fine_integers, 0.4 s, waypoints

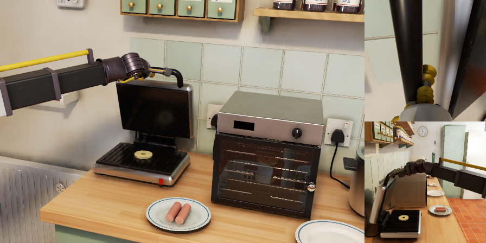R 263 -841 345, 67 -67 -31, -38 4 -92, 40. Camera -1077 -229 638, 83 -46 -30, -47 -88 4
26256,-84091,34489,-11403,20118,-16227,4000

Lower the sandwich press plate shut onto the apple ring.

22595,-80509,32480,-11817,20871,-15264,4000
